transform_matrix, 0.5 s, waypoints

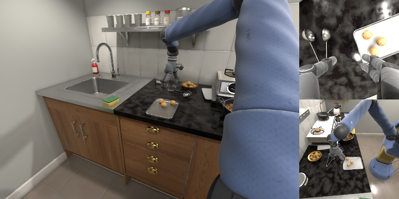R 661 -771 92, -4 6 -100, 0 100 6, 72, tips 0 -48 176, 15 46 178, -15 47 178. Base. Head -43 26. Camera 121 -70 422, 66 -61 -44, -68 -73 0
matrix: -0.999 0.005 -0.042 0.661 0.002 0.998 0.062 -0.771 0.042 0.062 -0.997 0.092; gripper: 0.072; thumb: 0.000 -0.048 0.176; index: 0.015 0.046 0.178; middle: -0.015 0.047 0.178
base: 0.000 0.000 0.000
head: -0.751 0.449

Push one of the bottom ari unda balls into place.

matrix: -0.957 -0.288 0.043 0.704 -0.291 0.938 -0.186 -0.964 0.013 -0.191 -0.982 0.088; gripper: 0.073; index: 0.015 0.047 0.178
head: -0.749 0.451
